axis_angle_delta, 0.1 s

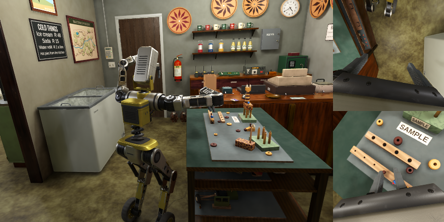R 485 -359 99, 47 -16 -87, -32 -95 0, 28. L 448 191 368, 0 0 -100, 0 100 0, 110. Base. Camera -1117 -907 635, 81 50 -30, 52 -86 -5

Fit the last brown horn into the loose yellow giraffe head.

right position: 0.5 1.3 0.0; rotation: 0.00 0.00 1.00 0.5; gripper: 3.1
left position: 0.0 0.0 0.0
base: 0.0 0.0 0.0
